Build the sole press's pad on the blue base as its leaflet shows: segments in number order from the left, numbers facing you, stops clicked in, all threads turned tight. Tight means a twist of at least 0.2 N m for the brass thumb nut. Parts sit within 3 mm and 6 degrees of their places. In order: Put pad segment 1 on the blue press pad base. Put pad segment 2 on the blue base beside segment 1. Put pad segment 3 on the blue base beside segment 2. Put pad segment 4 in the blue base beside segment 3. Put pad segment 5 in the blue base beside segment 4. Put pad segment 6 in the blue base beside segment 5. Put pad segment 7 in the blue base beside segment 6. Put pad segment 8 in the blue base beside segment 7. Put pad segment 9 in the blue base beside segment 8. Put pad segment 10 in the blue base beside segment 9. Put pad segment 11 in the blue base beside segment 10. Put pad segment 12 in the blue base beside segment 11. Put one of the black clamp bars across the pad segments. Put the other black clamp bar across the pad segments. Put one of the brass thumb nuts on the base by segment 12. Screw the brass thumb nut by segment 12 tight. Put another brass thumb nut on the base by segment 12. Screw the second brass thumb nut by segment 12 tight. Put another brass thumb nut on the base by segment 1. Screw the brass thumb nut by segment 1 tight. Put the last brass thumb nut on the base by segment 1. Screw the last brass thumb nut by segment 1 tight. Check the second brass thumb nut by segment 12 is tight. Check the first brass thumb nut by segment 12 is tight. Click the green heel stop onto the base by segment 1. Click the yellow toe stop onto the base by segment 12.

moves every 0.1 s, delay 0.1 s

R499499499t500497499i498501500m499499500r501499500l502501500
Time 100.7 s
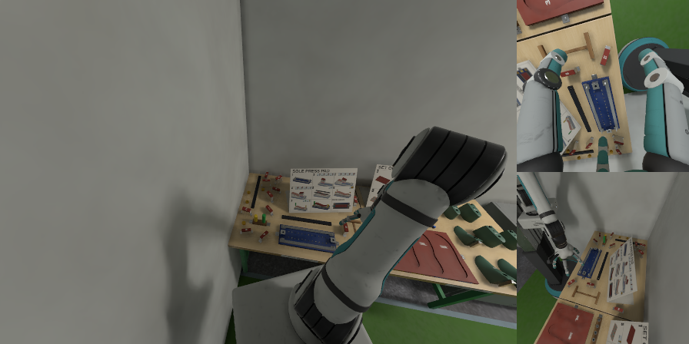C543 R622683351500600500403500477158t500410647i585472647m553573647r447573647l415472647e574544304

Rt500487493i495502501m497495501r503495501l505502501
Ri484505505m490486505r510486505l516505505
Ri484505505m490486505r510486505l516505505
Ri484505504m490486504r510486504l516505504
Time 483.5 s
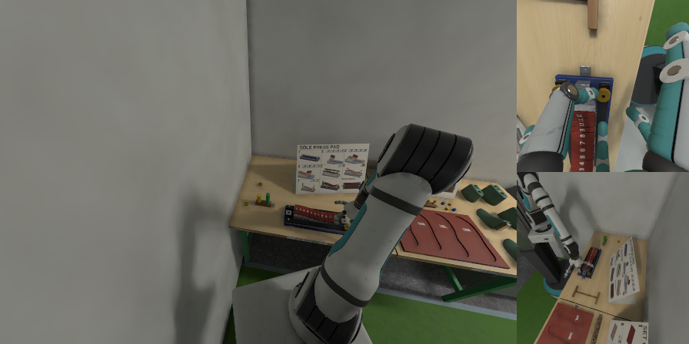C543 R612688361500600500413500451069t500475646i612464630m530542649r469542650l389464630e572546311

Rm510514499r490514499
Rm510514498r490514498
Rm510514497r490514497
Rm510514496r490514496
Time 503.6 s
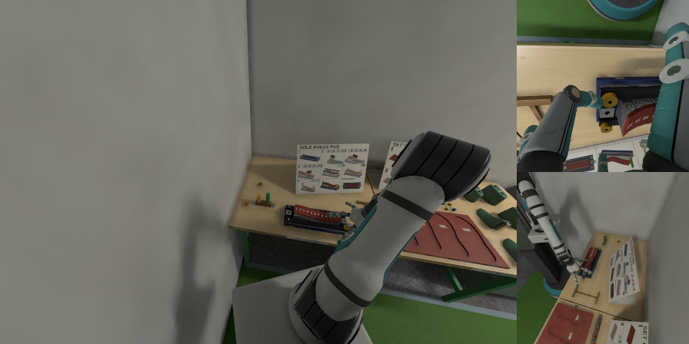C543 R616694362491598518455480587150t500485640i612464630m568593630r431595629l389464630e580549310

R478499503t500495503
R478500496
R476502495t500510495
R481501498t500517493
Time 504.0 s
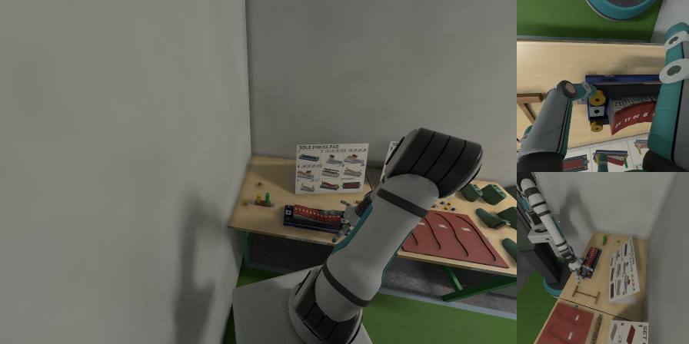C543 R609694363491598517454481587158t500470648i612464630m568593630r431595629l389464630e576548311

R496500490t500522491
R514499481t500517491
R526499492t500501499
R530499510t500491504
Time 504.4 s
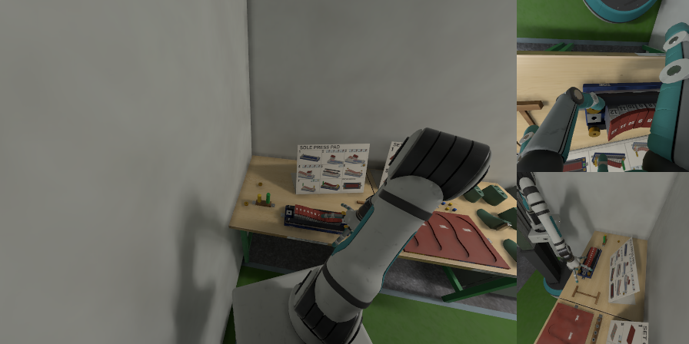C543 R611694358491598518455480587145t500493637i612464630m568593630r431595629l389464630e577547308

R519499512t500488506
Rt500491505
R499499500t500495503
hold
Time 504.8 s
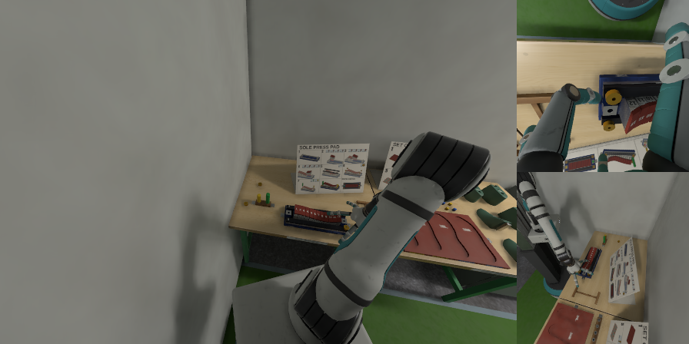C543 R617694362491598517455480587153t500481643i612464630m568593630r431595629l389464630e580550310

hold
hold
R500491499
R500483499t500500499
R499481499
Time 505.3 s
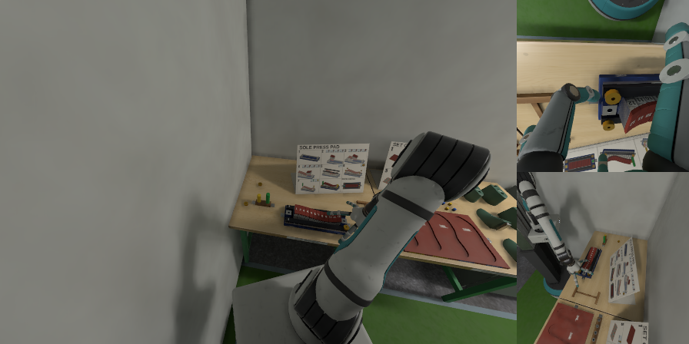C543 R617693362491598517455480587154t500479645i612464630m568593630r431595629l389464630e580549309

R499485499
R500491500t500501500
hold
hold
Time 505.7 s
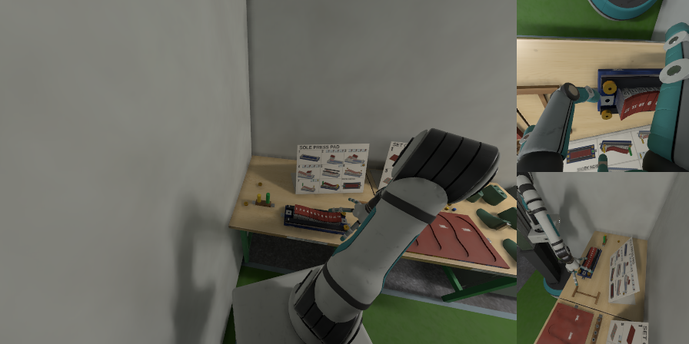C543 R617687362491598518455480587154t500479644i612464630m568593630r431595629l389464630e577546307

hold
Rt500496500m493491508r503496503
Rm491488510r509488511
Rt500496500m491488510r509488510
Rm491487509r509488510
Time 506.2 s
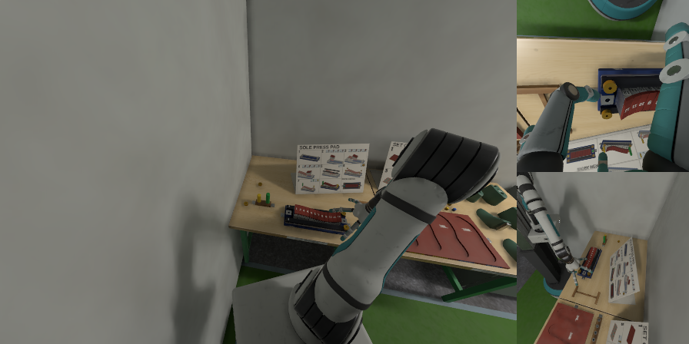C543 R617687362491598517455480587147t500477644i612464630m564588636r434591632l389464630e577546306

Rm490487508r509487509
Rm490487507r510487508
Rm490487506r510487507
Rt500499501m490486505r510486506
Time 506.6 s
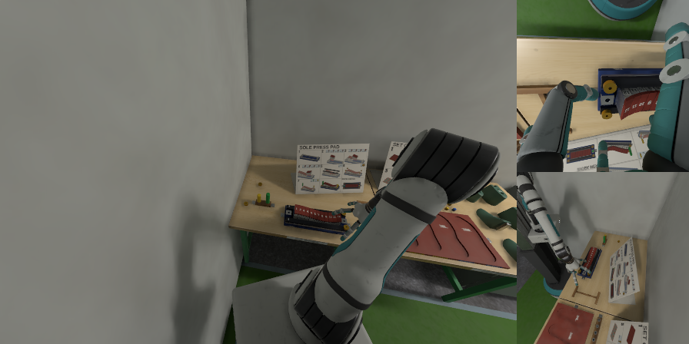C543 R617687362491598517455480587123t500475644i612464630m553573646r445576644l389464630e577546306

Rt500498502m490486504r510486505
Rt500497502m490486503r510486504
Rt500497502m490486502r510486503
Rm490486501r510486502
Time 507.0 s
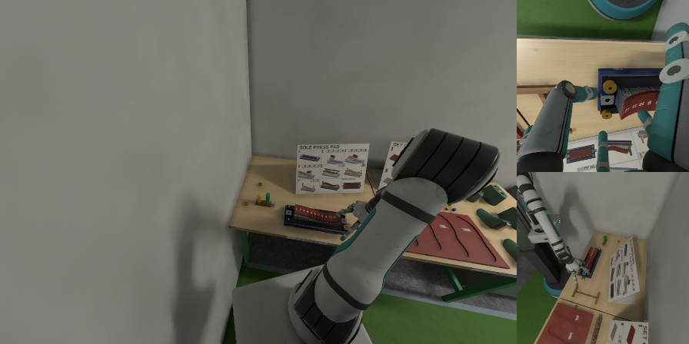C543 R617687362491598517455480587098t500473646i612464630m541557651r456560651l389464630e577546306

R499498499500501500500m490486500r510486501
R499495499499507502500m490486499r510486500
R498491499498515503500m490486498r510486499
R495490499496524504500m490486497r510486498
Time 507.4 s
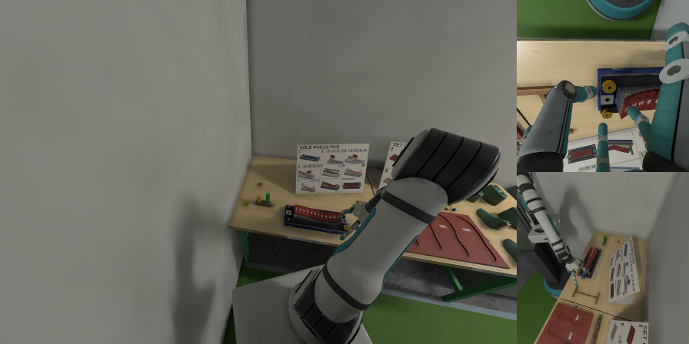C543 R617686362491598517459480589073t500471647i612464630m530541652r468544653l389464630e576546306

R491492498494531506500m491488497r509487498
R491499498494535506500m493491497r507490497
R492507498494536506500r505493497
R495511498494534505500m498497498r503495497
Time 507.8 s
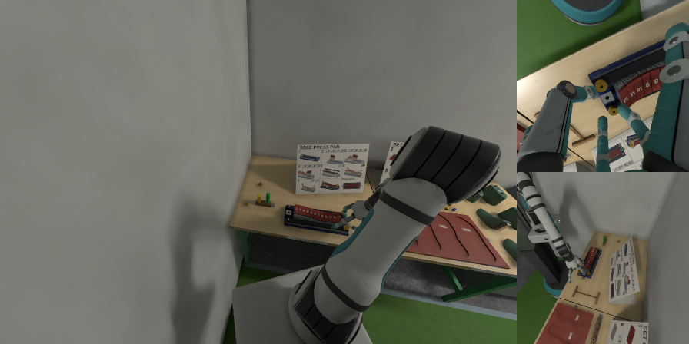C543 R614683362490599514503486599048t500471647i612464630m519526648r479529651l389464630e574544305

R498512499494530504500r503496497
R499513500496522503500
R499513500497514502500
R499513499
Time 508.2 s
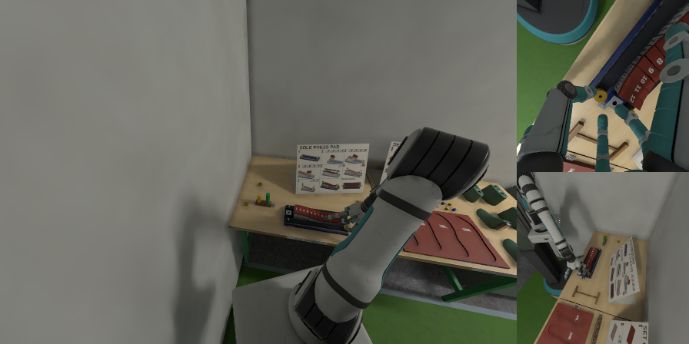C543 R613689361489599510546496589042t500471647i612464630m517523646r483523647l389464630e576547309

R499512499500502500500
R499511499
R500508499
R500504499
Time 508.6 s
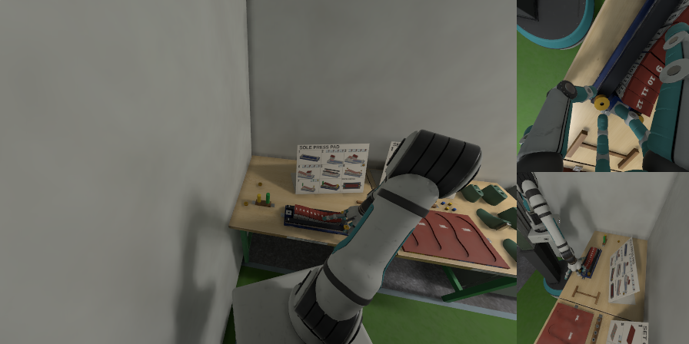C543 R612695361489599510551497586041t500471647i612464630m517523646r483523647l389464630e579550312

hold
hold
hold
Rt500504500i501500499m498498500r502497500l498499499
Rt500508500m496495500r504495500
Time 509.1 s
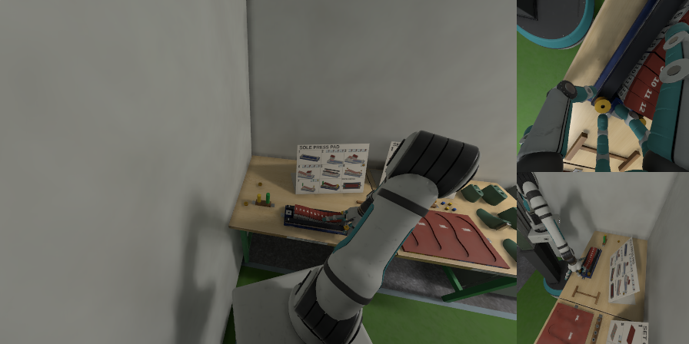C543 R613696361489599510551497586041t500471647i612464630m517523646r483523646l389464630e579551312

Rt500511500m494492500r506492500
Rt500511500m493491500r507491500
Rt500506500m494491500r506492500
Rt500500499m497495500r503495500
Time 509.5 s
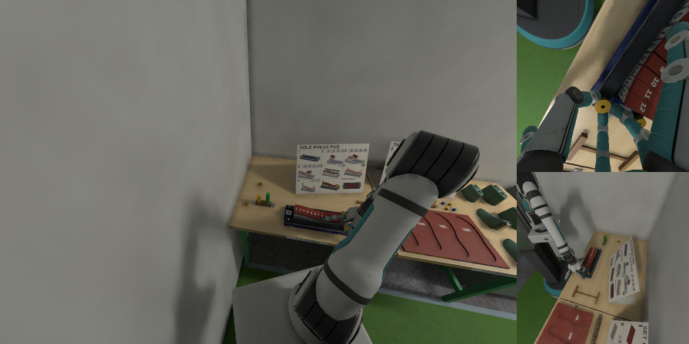C543 R613696361489599510551497586022t500481648i612464629m511516647r489515647l387463628e579551312

Rt500508496m497496497r503495497l501500501
Rt500519489i498500502m492489491r508489491l505501504
Rt500528482i496501504m487483485r513483485l506502505
Rt500529480i494502505m485480484r515480484l506502505
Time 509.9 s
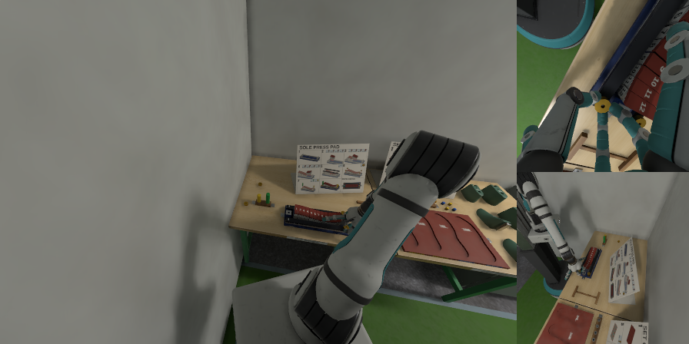C543 R613696361489599510551497586019t500483647i612464629m511514647r489514647l389464631e579550312

Ri494502505m485480484r515480484l506502505
Ri494502505l506502505
Ri494502505l506502505
Ri494502504l506502504
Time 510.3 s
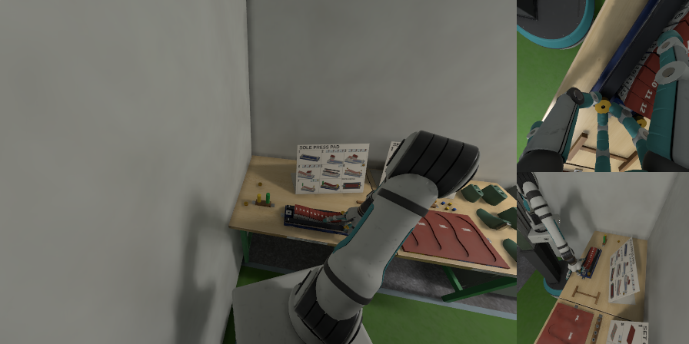C543 R613696361489599510551497586018t500484646i605466635m510514646r490514646l396466636e579551312

Ri494502504l506502504
Ri494502504l506502504
Ri493502504l507502504
Ri493502504l507502504
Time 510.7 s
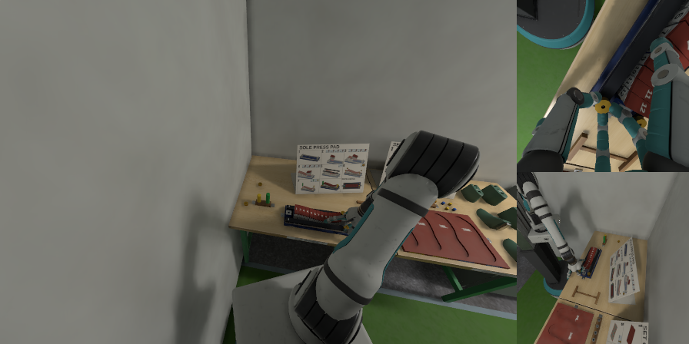C543 R613696361489599510551497586018t500484646i598468640m510514646r490514646l403468641e579551312

Ri493502504
Ri495502503l504502502
hold
hold
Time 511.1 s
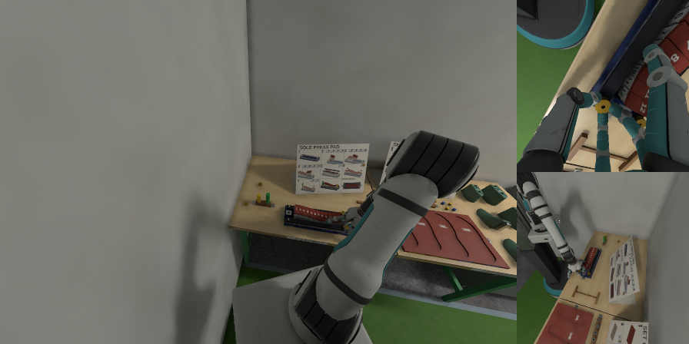C543 R613696361489599510551497586018t500483646i590471645m510514646r490514646l410471645e579551312

Ri511496493m484481484l490496493
Ri512496492l488496492
Ri512496492l487496492
R500499500i512496491l487496491
Ri511496491l489496491
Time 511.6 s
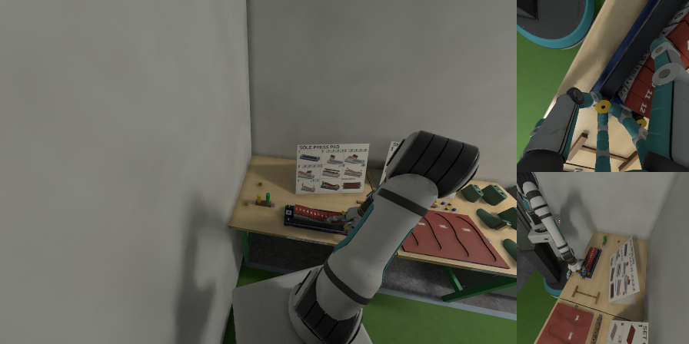C543 R613696361489599510551497586018t500483646i600467638m510514646r490514646l400467638e579551312

hold
hold
hold
hold
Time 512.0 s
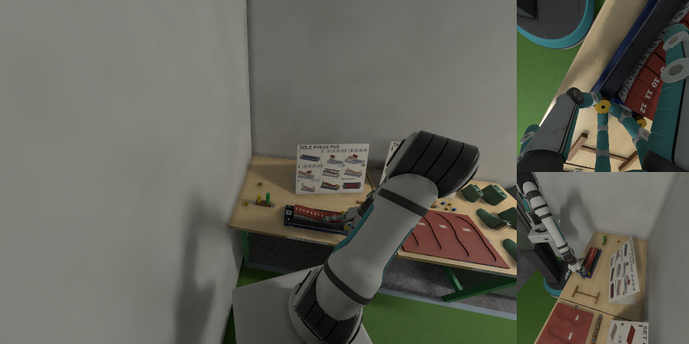C543 R613696361489599510551497586018t500483646i611464630m510514646r490514646l389464630e579551312

R500499500500507500500
R500499500500515500500
R500499500501518500500
R500499500501518500500
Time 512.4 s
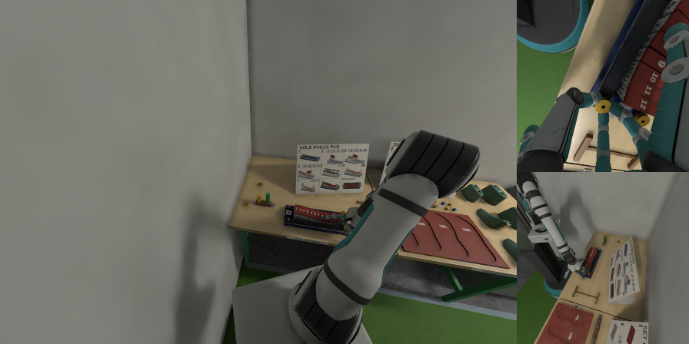C543 R613696361490599511563498578018t500483646i611464630m512513646r491515646l389464630e579550312

R499499500500518500500
R499499500500518500500
R499499500500519500500
R499499501501519500500
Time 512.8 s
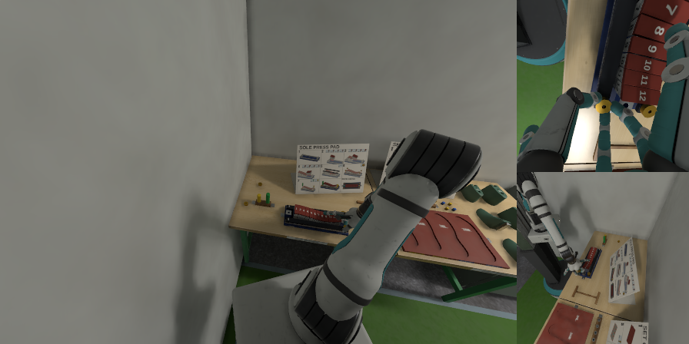C543 R613696361493599513581498559019t500484646i611464630m513513646r493515646l389464630e578549312

R500499501501518500500
R500498501500519500500
R500498501500519500500
R500499501501519500500
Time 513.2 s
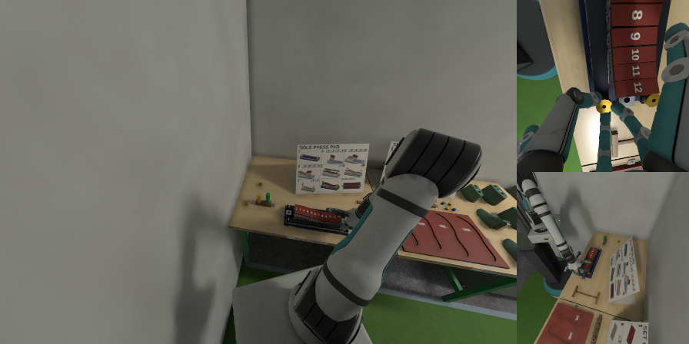C543 R612696361497599514594498535019t500484646i611464630m515512646r494516646l389464630e577549311

R500498502501519499500
R500498502500519499500
R500498502500519500500
R501498502501518500500
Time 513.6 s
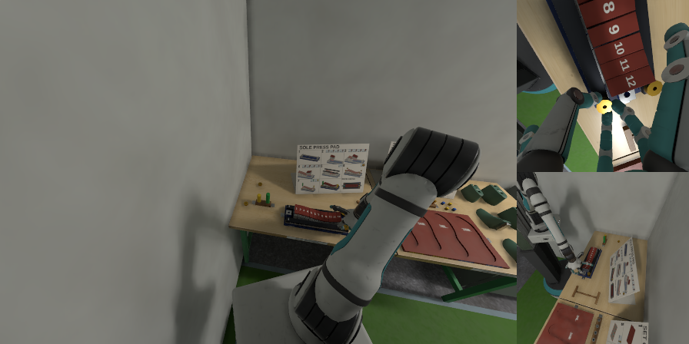C543 R612696361501599514600498509020t500484646i611464630m516511646r496518646l389464630e576548311

R501499499501514500500
R500498498500509499500
R500498498500507499500
R500498498500506500500
